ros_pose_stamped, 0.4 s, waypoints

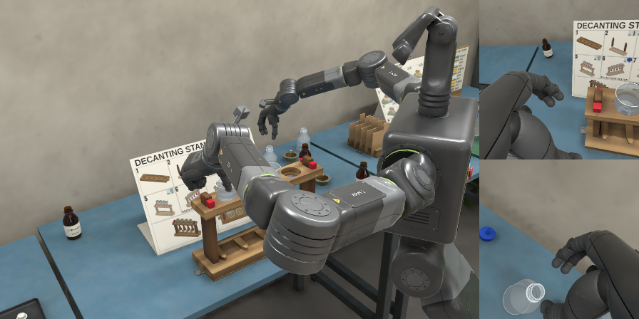R 606 -487 148, 0 0 -100, 87 -50 0, 44, tips 15 18 124, 24 76 125, 6 76 125, -10 40 66, -22 39 59. L 438 231 347, 0 -42 -91, -100 0 0, 72, tips 15 -3 125, 24 -90 125, 6 -90 126, -10 -40 66, -21 -39 60. Base. Camera -87 1074 910, 42 -79 -45, -89 -45 -4
right_pose: {position: {x: 0.6059, y: -0.4867, z: 0.1479}, orientation: {x: -0.865, y: -0.501, z: 0.000, w: 0.001}}
right_gripper: {position: 0.0435}
right_thumb: {thumb_x: 0.0153, thumb_y: 0.0177, thumb_z: 0.1242}
right_index: {index_x: 0.0236, index_y: 0.0762, index_z: 0.1250}
right_middle: {middle_x: 0.0064, middle_y: 0.0763, middle_z: 0.1252}
right_ring: {ring_x: -0.0100, ring_y: 0.0399, ring_z: 0.0658}
right_little: {little_x: -0.0217, little_y: 0.0394, little_z: 0.0591}
left_pose: {position: {x: 0.4376, y: 0.2314, z: 0.3474}, orientation: {x: 0.692, y: -0.689, z: 0.154, w: 0.153}}
left_gripper: {position: 0.0721}
left_thumb: {thumb_x: 0.0146, thumb_y: -0.0031, thumb_z: 0.1247}
left_index: {index_x: 0.0240, index_y: -0.0903, index_z: 0.1255}
left_middle: {middle_x: 0.0063, middle_y: -0.0901, middle_z: 0.1257}
left_ring: {ring_x: -0.0097, ring_y: -0.0404, ring_z: 0.0662}
left_little: {little_x: -0.0214, little_y: -0.0388, little_z: 0.0598}
base: {forward: 0.0000, left: 0.0000, turn_left: 0.000}

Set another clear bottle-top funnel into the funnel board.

right_pose: {position: {x: 0.6046, y: -0.4875, z: 0.0934}, orientation: {x: -0.865, y: -0.501, z: 0.001, w: 0.001}}
right_thumb: {thumb_x: 0.0154, thumb_y: 0.0175, thumb_z: 0.1242}
right_index: {index_x: 0.0235, index_y: 0.0763, index_z: 0.1250}
right_middle: {middle_x: 0.0063, middle_y: 0.0759, middle_z: 0.1252}
right_ring: {ring_x: -0.0100, ring_y: 0.0398, ring_z: 0.0658}
right_little: {little_x: -0.0214, little_y: 0.0394, little_z: 0.0585}
left_pose: {position: {x: 0.4381, y: 0.2313, z: 0.3471}, orientation: {x: 0.692, y: -0.689, z: 0.153, w: 0.153}}
left_thumb: {thumb_x: 0.0147, thumb_y: -0.0033, thumb_z: 0.1248}
left_index: {index_x: 0.0240, index_y: -0.0905, index_z: 0.1255}
left_middle: {middle_x: 0.0062, middle_y: -0.0903, middle_z: 0.1257}
left_ring: {ring_x: -0.0098, ring_y: -0.0405, ring_z: 0.0655}
left_little: {little_x: -0.0212, little_y: -0.0387, little_z: 0.0598}
base: {forward: 0.0000, left: 0.0001, turn_left: 0.000}
